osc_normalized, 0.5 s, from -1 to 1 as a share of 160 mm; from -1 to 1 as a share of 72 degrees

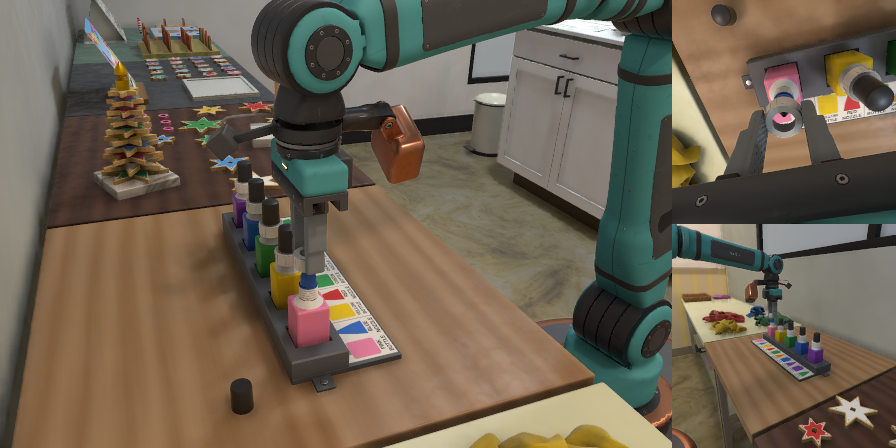R 676 267 142, 0 0 -100, 26 -97 0, 32. Base. Camera 717 821 454, -11 -89 -44, -99 12 2

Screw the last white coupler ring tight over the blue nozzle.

[0.003, -0.001, -0.151, -0.001, 0.001, -0.014, 0.59, 0.000, 0.000, 0.000]
